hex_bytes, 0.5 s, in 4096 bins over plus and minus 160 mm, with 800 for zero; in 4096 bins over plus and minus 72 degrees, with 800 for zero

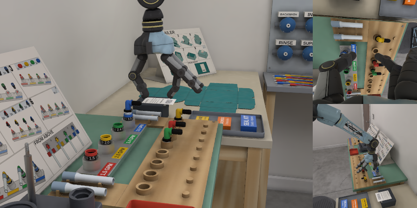R 2 262 1050, 7 100 -1, 97 -7 -22, 53, tips 0 -37 175, 30 123 159, 0 39 178, -30 125 157. Camera 375, 0 28 96, 100 0 0

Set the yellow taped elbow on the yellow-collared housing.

988B3891B8008007FF9F3800800800800800800800800800800800800
